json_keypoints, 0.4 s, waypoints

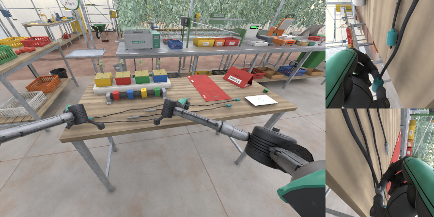R 562 -309 900, -10 -74 -67, 99 -14 1, 2, tips 18 34 106, 19 58 108, 6 43 67, -10 40 60, -21 40 54. L 649 290 900, 11 73 -67, -99 15 0, 4, tips 18 -33 106, 18 -60 107, 6 -43 67, -10 -40 60, -21 -39 54. Base. Head -16 35. Camera 120 -25 1352, 74 -23 -64, -28 -96 2
{"right": {"points": [573.8, -220.3, 979.9, 550.8, -307.1, 899.5, 572.8, -310.2, 899.7], "thumb": [18.3, 33.7, 106.1], "index": [18.9, 58.2, 108.0], "middle": [6.2, 43.5, 67.2], "ring": [-9.7, 39.9, 59.9], "little": [-21.2, 40.0, 54.2]}, "left": {"points": [635.7, 201.9, 980.3, 637.1, 291.5, 899.6, 661.1, 287.9, 899.7], "thumb": [17.9, -32.6, 105.9], "index": [18.1, -60.3, 107.5], "middle": [6.3, -43.5, 67.4], "ring": [-9.6, -39.6, 59.7], "little": [-20.9, -39.3, 54.2]}, "base": [0.0, 0.0, 0.000], "head": [-0.283, 0.612]}

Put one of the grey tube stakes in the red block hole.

{"right": {"points": [574.5, -221.1, 985.6, 552.1, -307.3, 904.6, 572.2, -310.3, 904.7], "thumb": [18.6, 39.6, 103.0], "index": [20.0, 50.9, 103.9], "middle": [6.2, 43.5, 63.7], "ring": [-9.7, 40.9, 57.5], "little": [-21.3, 41.0, 51.8]}, "left": {"points": [636.6, 203.7, 987.1, 639.9, 291.7, 904.9, 659.7, 288.7, 905.0], "thumb": [17.8, -37.5, 103.4], "index": [19.3, -52.8, 103.5], "middle": [6.3, -44.5, 62.9], "ring": [-9.7, -40.6, 57.1], "little": [-21.1, -40.4, 51.2]}}
